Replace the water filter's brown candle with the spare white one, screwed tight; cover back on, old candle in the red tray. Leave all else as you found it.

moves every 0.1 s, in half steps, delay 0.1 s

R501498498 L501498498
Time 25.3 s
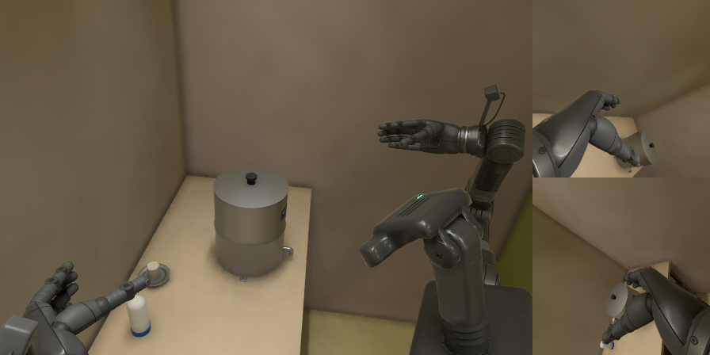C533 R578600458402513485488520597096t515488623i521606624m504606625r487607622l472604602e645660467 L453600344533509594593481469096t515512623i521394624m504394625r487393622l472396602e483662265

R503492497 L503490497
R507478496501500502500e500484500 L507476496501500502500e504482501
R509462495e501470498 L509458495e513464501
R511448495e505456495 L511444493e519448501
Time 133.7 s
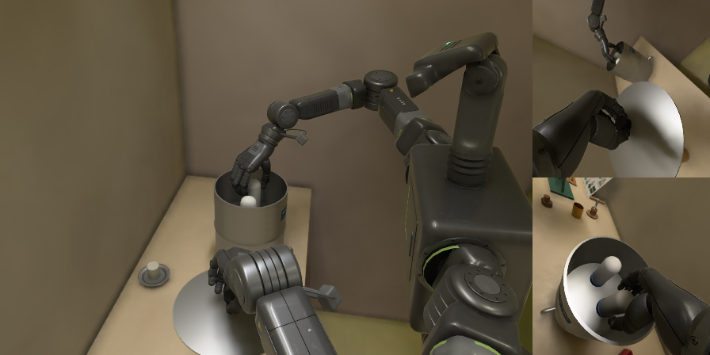C533 R500662489500600500434501425052t515513624i522580626m504580626r488580622l472582609e586604534 L494637369467594509498508400018t514468624i522436626m504434625r488440622l472437610e539608273

R502498499500394500500
R502498499500388500500
R500498500500384500500
R501498502500384500500
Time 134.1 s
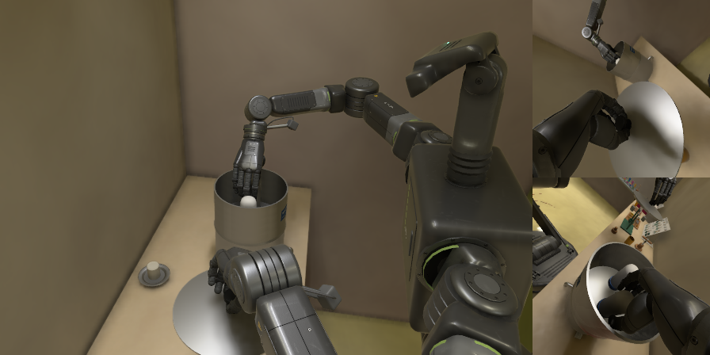C533 R500661490500600500503500400051t515514624i522580626m504580626r488580622l472582609e570607530 L493637369467594509498508400018t514468624i522436626m504434625r488440622l472437610e539608273

R501498502500382500500e403492449
R501498504502382501500
R501498504502382501500e421482445
R501498502504384499500e433476445
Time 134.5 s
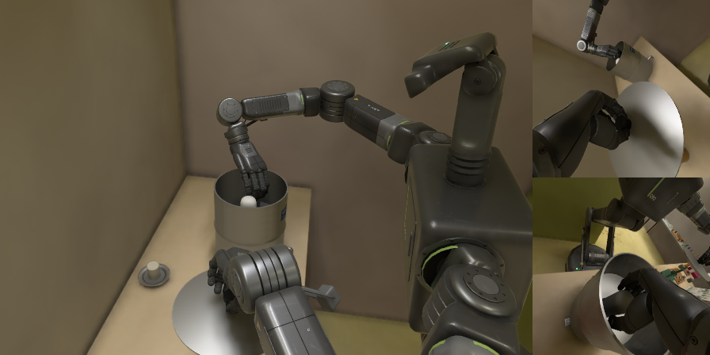C533 R500662490499600499575500433051t515514624i522580626m504580626r488580622l473582609e553606520 L493637369467594509498508400018t514468624i522436626m504434625r488440622l472437610e539608273

R499496502504382501500e440466448 Lt502490498i499510497
R499498502504384501500e459454455
R499498502502400499500
R501496502502428499500
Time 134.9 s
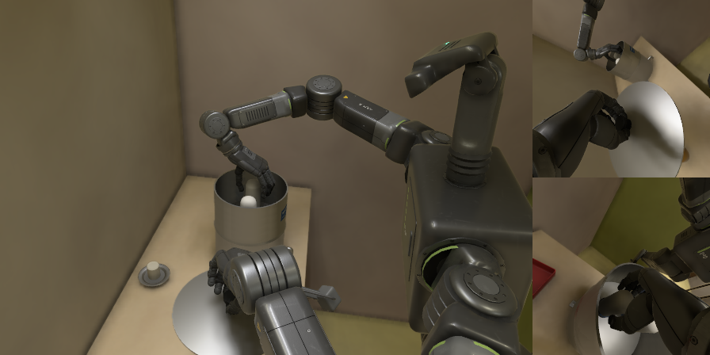C533 R499661490500600500600500505051t515514624i522580626m504580626r488580622l473582609e544599511 L493637369467594509498509400018t514468624i521436626m504434625r488440622l472437610e539608272

R502500501502460499500
hold
hold
R502498501
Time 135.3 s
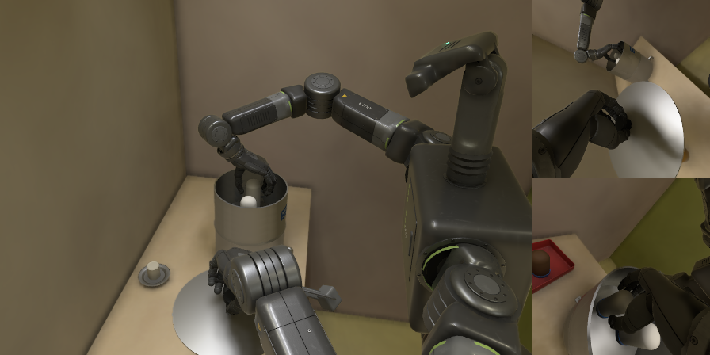C533 R499662490500600501597500523051t515514624i522580626m504580626r488580622l473582609e543599510 L493637369467594509498509400018t514468624i521436626m504434625r488440622l472437610e539608272

hold
R502498501500498500500t500503500i499496500m500496500r500497500l500498500e499494498
R502498501500494500500t500505500i499494500m500495500r500495500l500496500e498484494
R500498500498490501500t500505500i500494500m500495500r500495500l500496500e498484494
R500496500499488502500t500504500i500493500m500495500r500495500l500496500
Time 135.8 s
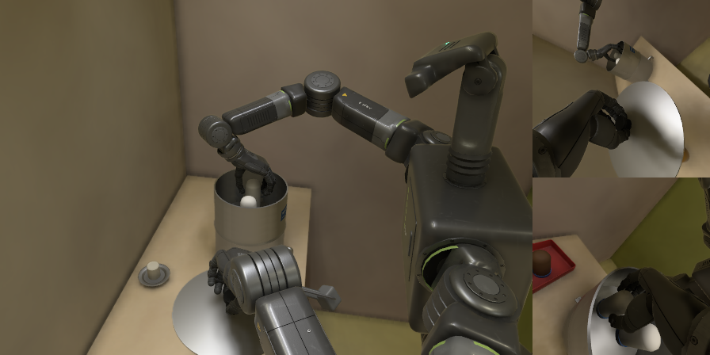C533 R499661490500600500596500526042t515518624i521574626m504575625r488576622l473578609e543596510 L493637369467594509498509400018t514468624i521436626m504434625r488440622l472437610e539608272

R502498501500492500500t500504500i500493500m500495500r500495500l500496500e498486494
Rt500504500i500498499m500494500r500495500l500496500e501486496
R501498502500506500500t500509498i500492498m500497499r500493500l500494500
R500498500501520502500t502527492i500483495m501493497l500493500
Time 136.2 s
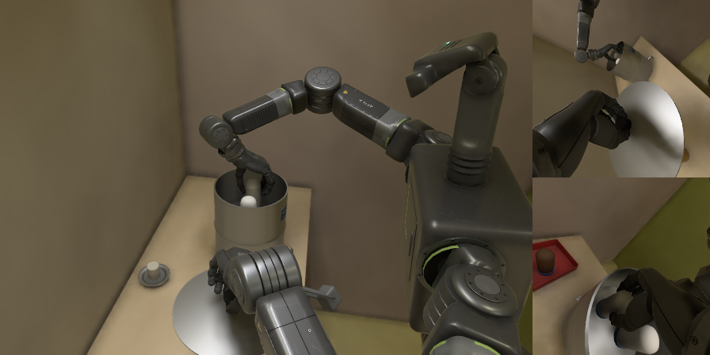C533 R499661490500600500596500529037t515520624i521572626m504572626r488569622l473573609e543595509 L494637369467594509498509400018t514468624i521436626m504434625r488440622l472437610e539608273

R502498501501540502500t504542483i499475492m501489495
R504498501500568500500t506544481i499473491m501486495
R504498501498592501500t506544481i498471490m500484495r500498500l500498500e516516521
R506498500498604501500t507543481
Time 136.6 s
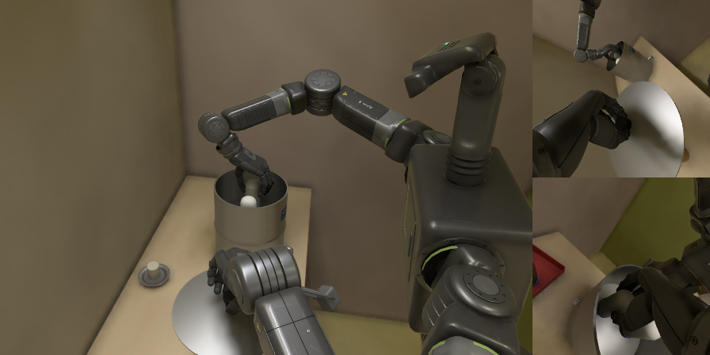C533 R499662490500600501599500487034t514523624i522571626m504573625r488565622l473568609e545597511 L493637369467594509498509400018t514468624i521436626m504434625r488440622l472437610e539608272

R506498498499606502500e540510539
R504498499500606500500
R504498499500608500500
R503498497498606501500
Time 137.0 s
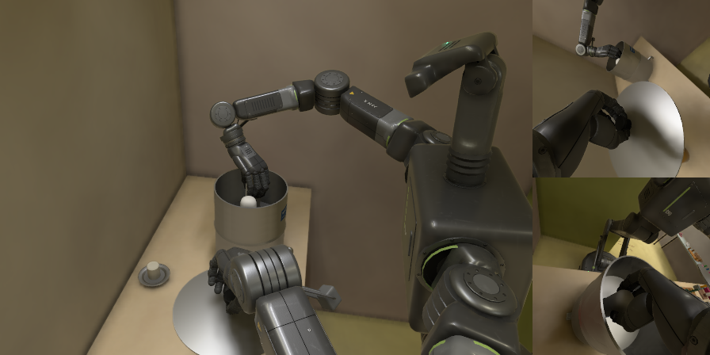C533 R500662490500600501564500423034t515523624i521572626m503572625r488564622l473567609e554600520 L494637369467594509498509400018t514468624i521436626m504434625r488440622l472437610e539608272

R503498497499606502500e582500550
R501498498501606502500
R501498498500606500500
R501498498500606500500e588494534
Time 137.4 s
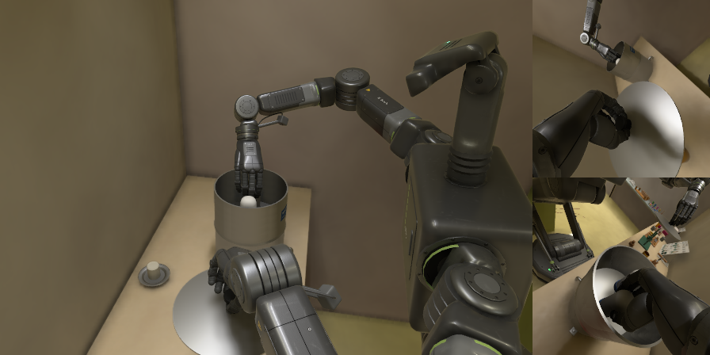C533 R500662490500600501495501400034t516523624i521572626m503572625r488564622l473567609e571600529 L494637369467594509498509400018t514468624i521436626m504434625r488440622l472437610e539607272

R499498498501604502500
R499498498501598502500
R499498498499590502500e556486510
R499498498498582501500
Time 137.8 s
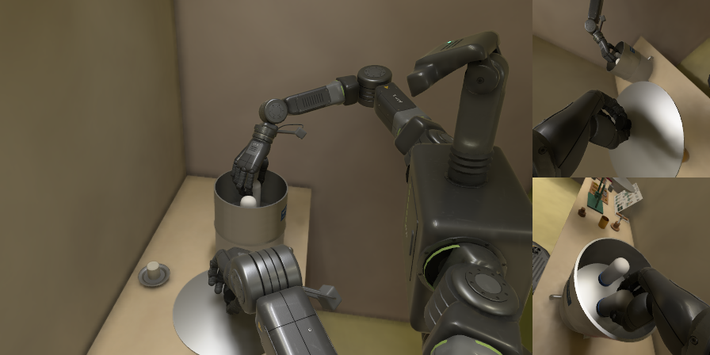C533 R500662489500600501433500426034t516523624i521572626m503572625r488564622l473567609e586598533 L494637369467594509498508400018t514468624i521436626m504434625r488440622l472437610e539607273

R499498498498576501500e528490503
R499498498500572500500e520506505
R498498501500564500500e510518506
R498498501500554500500
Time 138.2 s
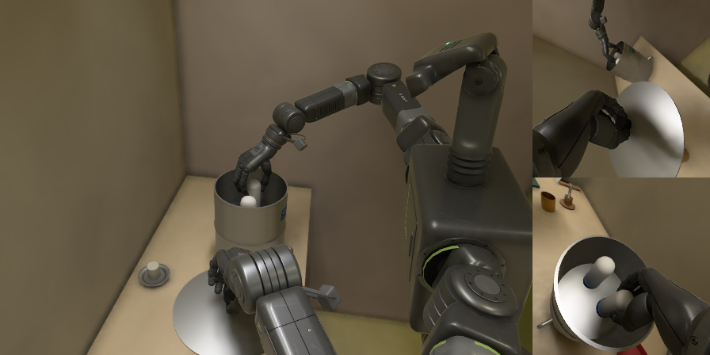C533 R500662489500600500406500466034t515523624i521572626m503572626r488564622l473567609e590598534 L494637369467594509498508400018t514468624i521436626m504434625r488440622l472437610e539608273

R498498501500536500500
R498498501501518502500
hold
hold
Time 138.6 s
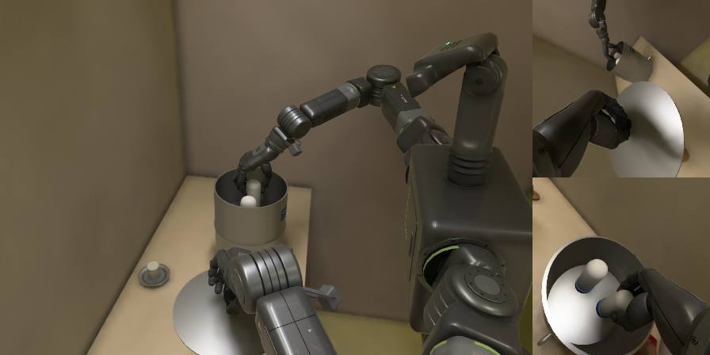C533 R500662489499600500402499483034t516523624i521572626m503572626r488564622l473567609e590598534 L494637369467594509498508400018t514468624i521436626m504434625r488440622l472437610e539608273

Rt504542482i499472491m501486495
Rt501521494i500486497m501493498
R501496502t500499500i501500500m500500501
Ri500501500m500501500r500501500l500501500
R500498500500498500500t500499500i499502500m500502500r500502500l500502500 Lt502489497
R502498499500494500500t500499499m500502499r500503500l500503500
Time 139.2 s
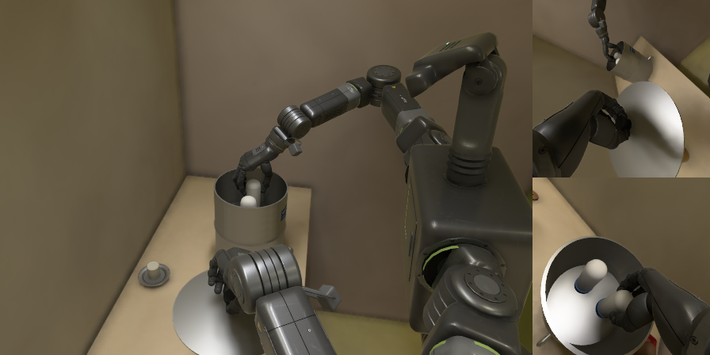C533 R500661489499600500402499482039t516519624i521574626m503574626r488565622l473567609e590598534 L494637369467594509498508400018t514468624i521436626m504434625r488440622l472437610e539608273

R502498499500486500500t500498500i500503500m500503500r500504500l500504500
R502498499500476500500t500492500i500508500m500508500r500512500l500513500
R502500499499462498500t499493501m501506500r500512500
R502500501501446498500t499497500i500502499m501502499r500510500l500508500e495516503
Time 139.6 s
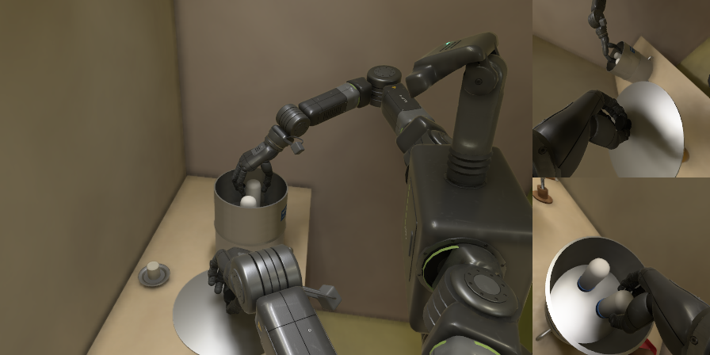C533 R500662489500600500406500467053t516513624i520581626m503580626r488576622l473579610e590599534 L494637369467594509498508400018t514468624i521436626m504434625r488440622l472437610e539608273

R502498501500434500500
R502498501500426500500m500499500e482532501 Le501500502
R502496501501414502500t500501500e466538497
R502498501500404500500i501500500
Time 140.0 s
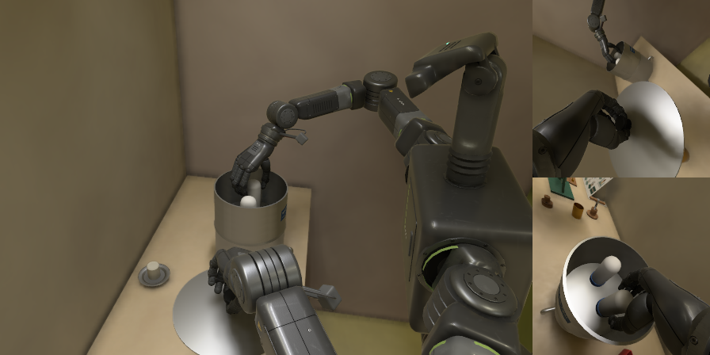C533 R500661490500600501433501425051t515514624i520580625m504580625r488580622l473582610e586605534 L494637369467594509498508400018t514468624i521436626m504434625r488440622l472437610e539608273

R502500501500394500500
R500498500500388500500
R502498499500386500500
R501498502500382500500
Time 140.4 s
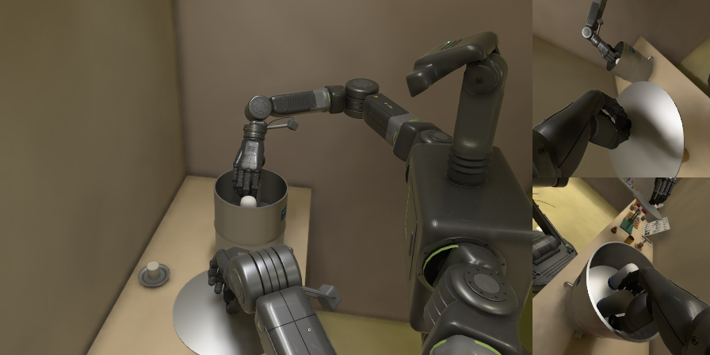C533 R500661490500600500504500400051t515514624i521580625m504580625r488580622l473582610e570608530 L493637369467594509498508400018t514468624i521436626m504434625r488440622l472437610e539608273

R501498502502384499500e403492449
R501498502502382499500
R501496502502382501500e419486445
R501498502502382501500e436478449
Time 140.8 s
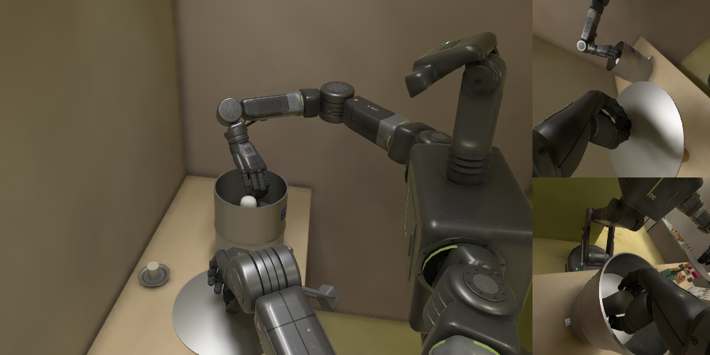C533 R500662490500600499575500434051t515514624i521580625m504580625r488580622l473581610e552607520 L493637369467594509498508400018t514468624i521436626m504434625r488440622l472437610e539608273

R499498502504384501500e447450448
R499496502504382501500e456448454
R501496504502402499500e474450466
R501498504502430499500
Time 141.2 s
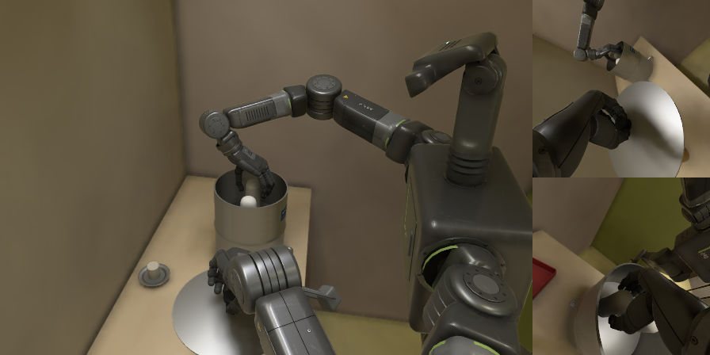C533 R499662490500600500600500506051t515514624i521580625m504580625r488580622l473582610e544598511 L493637369467594509498508400018t514468624i521436626m504434625r488440622l472437610e539608273

R501498504502462499500
R502500501500484500500
R502498501500496500500
hold
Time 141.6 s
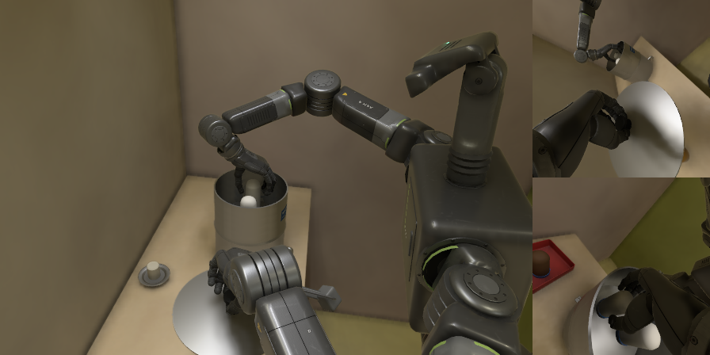C533 R499661490500600500597500523051t515514624i521580625m504580625r488580622l473582610e543597510 L493637369467594509498509400018t514468624i521436626m504434625r488440622l472437610e539608273

hold
R502498499500494500500t500503500i500497500m500496500r500497500l500499499
R502498499500490500500t500505500i500495500m500495500r500495500l500497499
R500498500500488500500t500505500m500495500r500495500l500496500
R501498502501492502500t500504500i500496500m500495500r500495500l500494500
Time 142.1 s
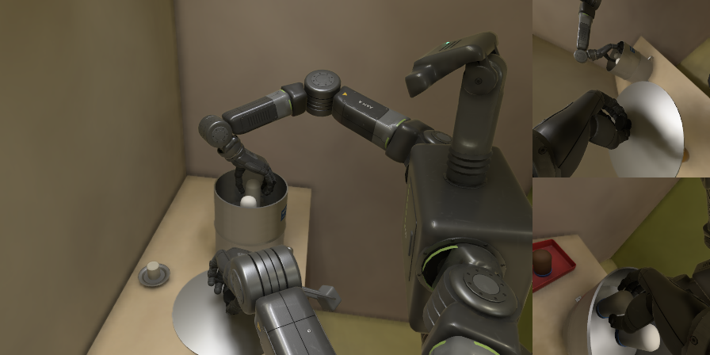C533 R499661490500600500596500527044t515517624i521576625m504575625r488577622l473579609e543597510 L493637369467594509498509400018t514468624i521436626m504434625r488440622l472437610e539608273

Rt500504500i500496500m500495500r500495500l500494500
R502498501500504500500i500496500m500499500r500495500l500495500 Lt501489497m500502499
R502498501500520500500t500499500i500499500r500494500l500495500e499496498
R502500501500538500500t501517497i499493499m500494498r500496500
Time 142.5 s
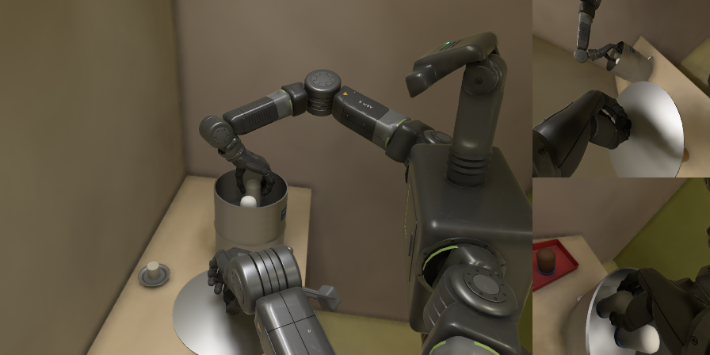C533 R499661490500600500596500528039t515519624i521573625m504573626r488570622l473572609e543596510 L494637369467594509498509400018t514468624i521436626m504434625r488440622l472437610e539608273

R504500501500566500500t503533489i499485496m501489496
R506500498498590501500t503533489i499484496m501488496
R506498498498602501500t503533488i499483495e529512530
R508498498499606502500t503536486i499480494m500486496
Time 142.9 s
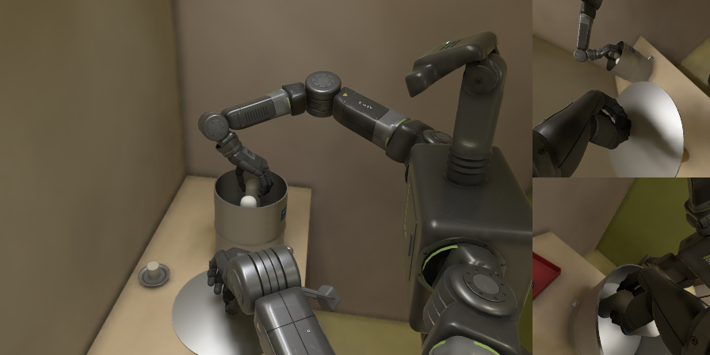C533 R499662490500600500598500479035t516523624i521572625m504573625r488567622l473570609e546599513 L493637369467594509498509400018t514468624i521436626m504434625r488440622l472437610e539608273

R505498497500606500500t504540483i499478493m500485495e551504542
R505498497498606501500t504542481i499477493m501484495
R505498495498606501500e571500549
R505498495499606502500
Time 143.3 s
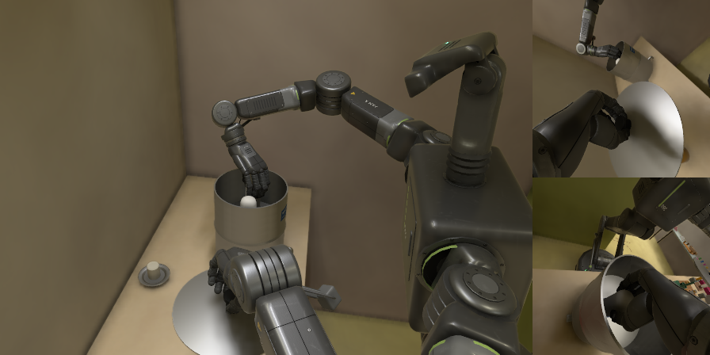C533 R500662490500600500558500418034t516523624i522571625m504573625r488567622l473570609e558600523 L493637369467594509498508400018t514468624i521436626m504434625r488440622l472437610e539608272

R504498493501606502500e585496545
R502498493500606500500
R500500494500606500500e588494534
R500500494499604502500
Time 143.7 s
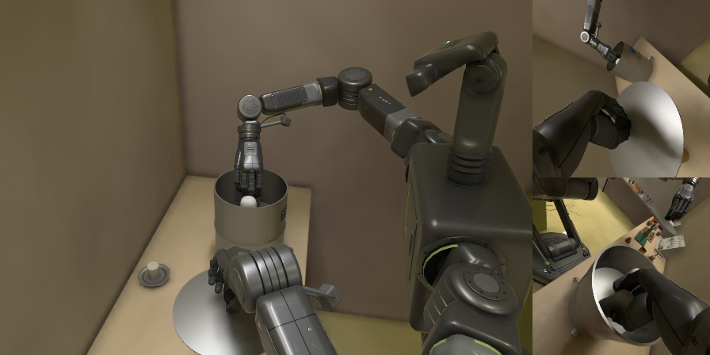C533 R500662490501600501487501401034t516523624i522571625m504573625r488567622l473570609e575599531 L494637369467594509498508400018t514468624i521436626m504434625r488440622l472437610e539608273

R500498494501598502500
R498498494501590502500e556484510
R497498495501582502500
R497498497501574502500
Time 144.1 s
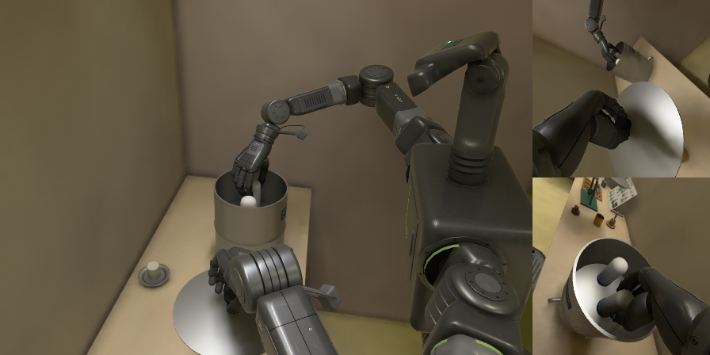C533 R500662489500600500429500430034t516523624i522571625m504573626r488567622l473570609e587597533 L494637369467594509498508400018t514468624i521436626m504434625r488440622l472437610e539608273

R497500497501572502500e518504504
R497500497501566502500e510520506
R497498497501556502500e501522504
R496498499500538500500
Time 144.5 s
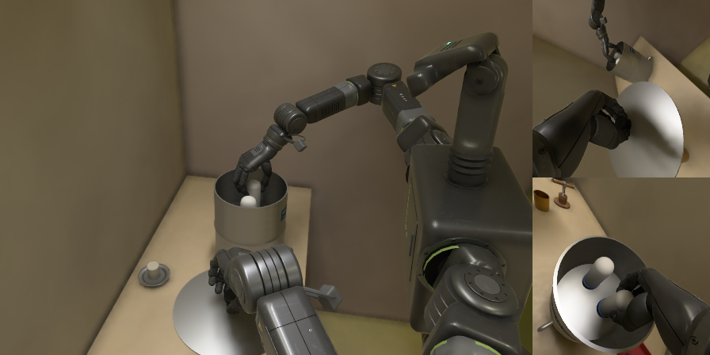C533 R500662489500600499404499471034t515523624i522571625m504574626r488567622l473570609e590599534 L494637369467594509498508400018t514468624i521436626m504434625r488440622l472437610e539608273

R496498499502518499500
hold
hold
Rt504532488i498483495m500488496
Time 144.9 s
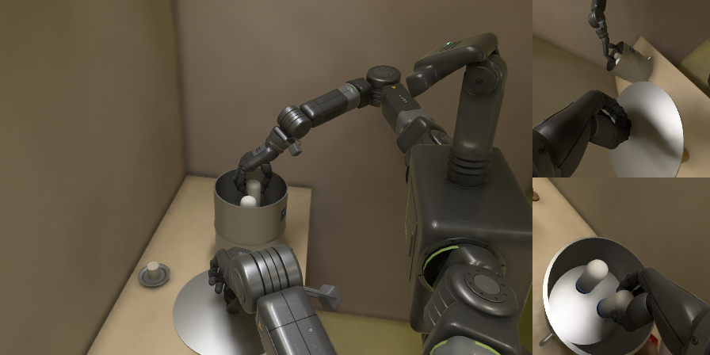C533 R500662489500600500401500483034t515523624i522571625m504573626r488567622l473570609e589599534 L494637369467594509498508400018t514468624i521436626m504434625r488440622l472437610e539608273

R498496501t501512498i499494499m500496499
R498498501t500499500i500501500m500501500r500501500l500501500
R498500501t500499500r500502500l500502500
R501500502502494501500t500500499i500502500m500502500r500503500l500503500
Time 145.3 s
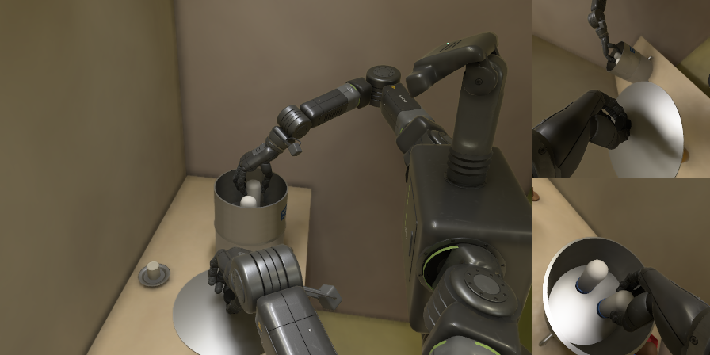C533 R500662489500600500402500483038t515520624i522572625m504574626r488568622l473570609e589599534 L494637369467594509498508400018t514468624i521436626m504434625r488440622l472437610e539608273

R501500502501486502500t500500499i500503500m500503500r500503500l500503500
R501500502500474500500t500496500i500506500m500506500r500507500l500507500
R500500500500462500500t500491500i500508500m500507500r500510500l500508500
R502500501502446499500i499504500m500503499l500507500
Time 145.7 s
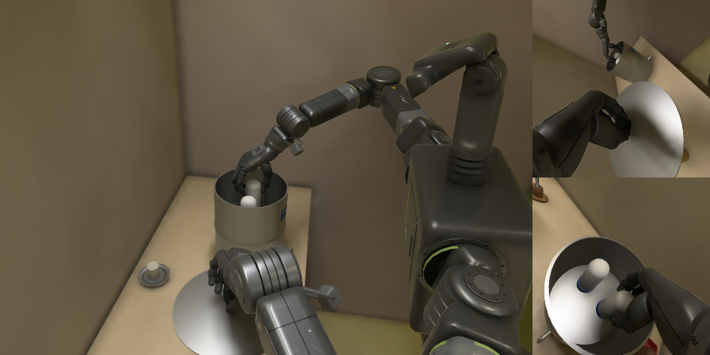C533 R500662489500600500404500470046t515517624i522577625m504579626r488574622l473576609e590600534 L494637369467594509498508400018t514468624i521436626m504434625r488440622l472437610e539608273

R504498501500434500500t500497500i499501500m500499499l500504500e492526502 Le502500499
R502496501500426500500t500501500m500498500e482538501
R502498501500414500500e466544497 Le501496498
R502500501500404500500
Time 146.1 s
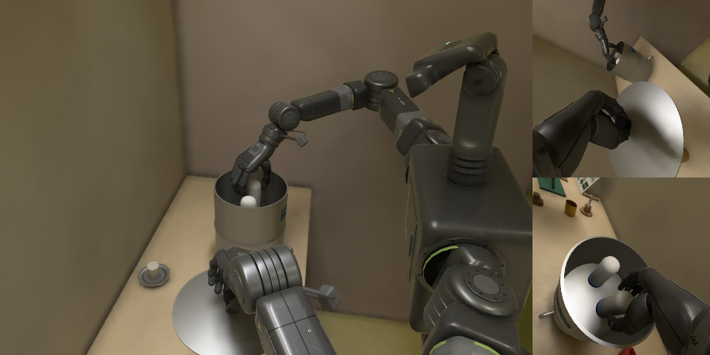C533 R500662489500600500428500431053t515513624i521580625m504580625r488580622l473582609e586606534 L494637369467594509498508400018t514468624i521436626m504434625r488440622l472437610e539608273

R502498499500396500500t500501500
R502500499500388500500t500501501
R500496500500384500500
R501496502500382500500
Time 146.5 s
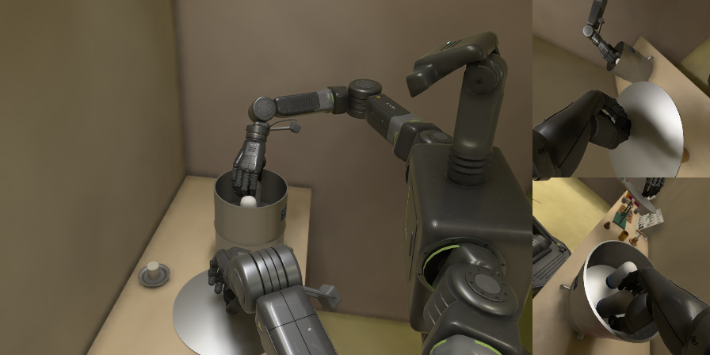C533 R500662490500600500493500400051t515514624i521580625m504580625r488580622l473582609e570609530 L494637369467594509498508400018t513468624i521436626m504434625r488440622l472437610e539607273

R501498502502384499500e403490449 Lt503489496
R501498502502382501500
R501496504502382501500e419484445
R501498502502382499500e433470445
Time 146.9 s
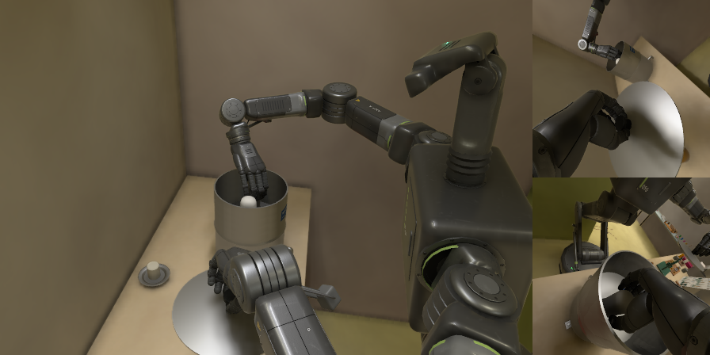C533 R500662490499600499568500426051t515514625i521580625m504580625r488580622l473580609e553608520 L493637369467594509498508400018t514468624i521436626m504434625r488440622l472437610e539608273

R499496502504384501500e442452447
R499496502504384501500e456448454
R501496502502402501500e472454466
R501498502502430499500
